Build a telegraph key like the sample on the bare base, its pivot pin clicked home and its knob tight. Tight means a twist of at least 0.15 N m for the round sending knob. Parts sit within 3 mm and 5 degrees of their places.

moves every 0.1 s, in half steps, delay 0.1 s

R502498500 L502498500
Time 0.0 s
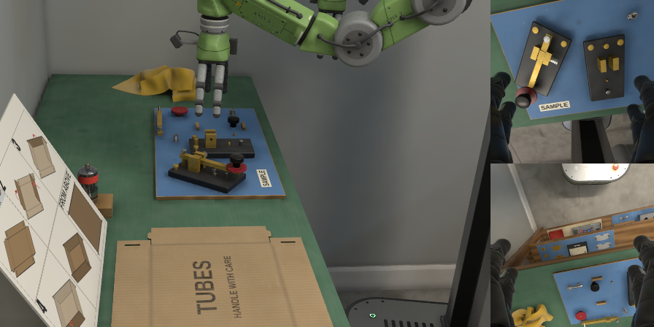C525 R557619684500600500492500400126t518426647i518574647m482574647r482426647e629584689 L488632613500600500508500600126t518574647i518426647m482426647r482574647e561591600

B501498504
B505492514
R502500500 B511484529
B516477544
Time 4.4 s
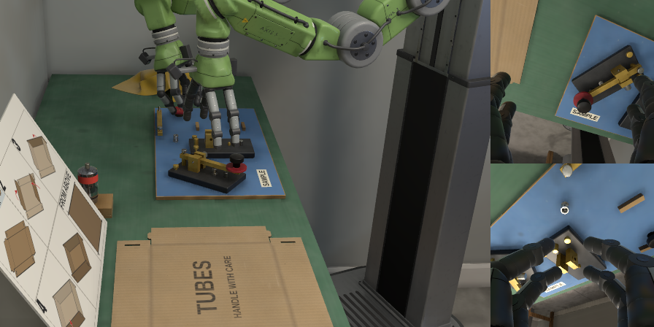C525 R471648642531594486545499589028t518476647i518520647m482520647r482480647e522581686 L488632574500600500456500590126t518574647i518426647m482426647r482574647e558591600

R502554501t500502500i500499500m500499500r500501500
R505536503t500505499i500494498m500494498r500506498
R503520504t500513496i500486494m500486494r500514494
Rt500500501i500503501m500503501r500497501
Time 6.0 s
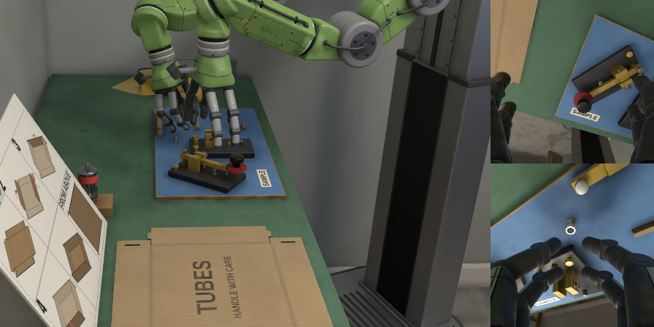C525 R470659642531594486540500592021t518482647i518518647m482518646r482482646e519583684 L488632574500600500456500590126t518574647i518426647m482426647r482574647e558591600

R498518499
R500522500
R502522501
R503520502
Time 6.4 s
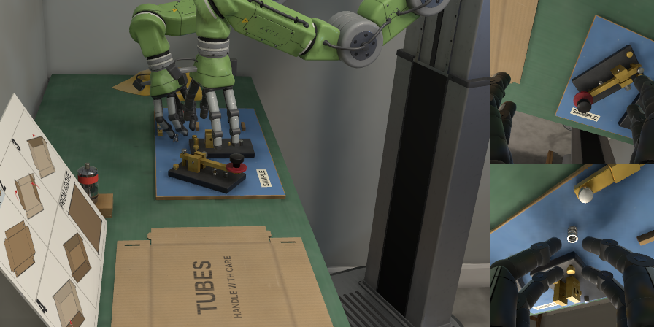C525 R470663642532594486540500592021t518482647i518518647m482518646r482482646e517583684 L488632574500600500456500590126t518574647i518426647m482426647r482574647e558591600

R502512501
hold
hold
hold
Rt500506500i500495500m500496500r500504500
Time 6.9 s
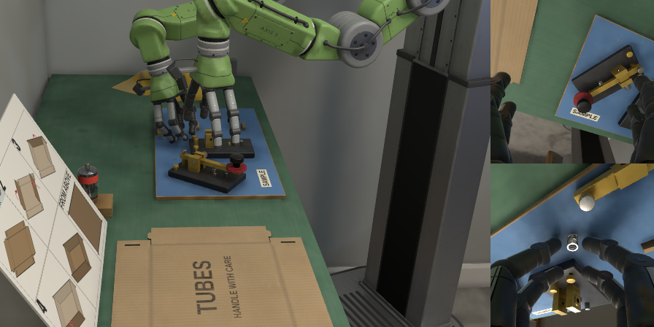C525 R470665642532594486540500592021t518482647i518518647m482518646r482482646e517584683 L488632574500600500456500590126t518574647i518426647m482426647r482574647e558591600

hold
Rt500506500i500495500m500496500r500504500
Rt500506500i500495500m500496500r500504500
Rt500506500i500495500m500496501r500504501
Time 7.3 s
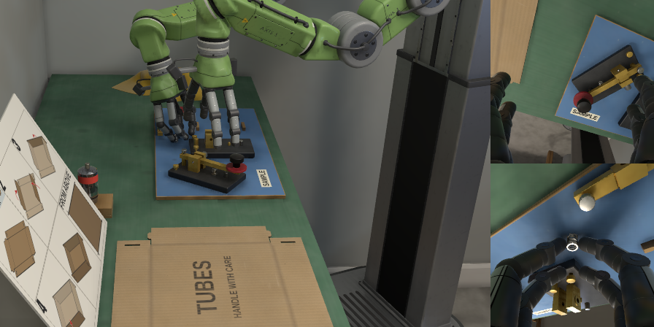C525 R470665642532594486540500592011t518487647i518514647m482514646r482486646e517584683 L488632574500600500456500590126t518574647i518426647m482426647r482574647e558591600

Rt500501499i500499499m500496500r500504500
Rm500495500r500505500
R503500502i500499499m500494500r500506500
hold
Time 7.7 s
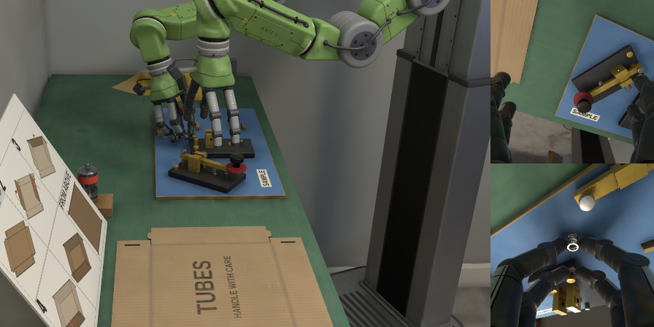C525 R470665642532594486540500592010t518488647i518514647m482510647r482490647e517584683 L488632574500600500456500590126t518574647i518426647m482426647r482574647e558591600

Rm500499500r500501500
Rt500504498i500493497m500495497r500505497
Rt500506498i500491497m500493496r500507496
hold
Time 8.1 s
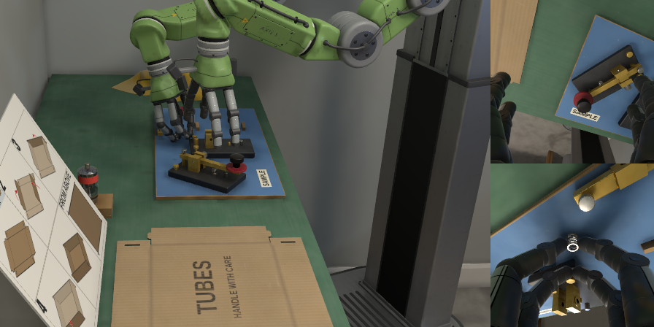C525 R470665642532594486540500592009t518489646i518513646m482507646r482493646e517584683 L488632574500600500456500590126t518574647i518426647m482426647r482574647e558591600

Rt500506498i500492497
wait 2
R502488501
R502476501
R503456502
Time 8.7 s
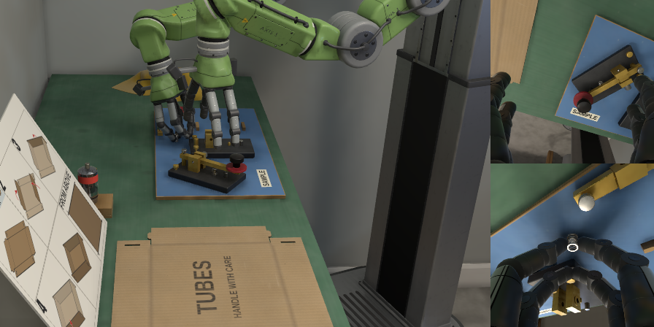C525 R470665642532594486540500592008t518489646i518513646m482506646r482494646e517584683 L488632574500600500456500590126t518574647i518426647m482426647r482574647e558591600

R509440500
R530434491500494500500
R558442482500486500500e539486496 Le497500498
R585466474501478498500
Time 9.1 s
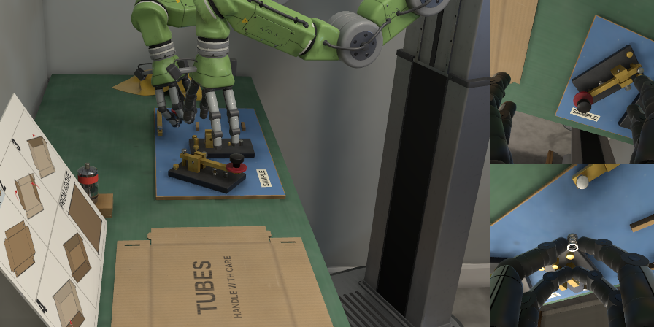C525 R472654641531594486539501592008t518489646i518513646m482506646r482494646e521583685 L488632574500600500456500590126t518574647i518426647m482426647r482574647e558591600

R602486469501474498500
R610498467501474498500
R603502468501474498500
R577518476499480497500
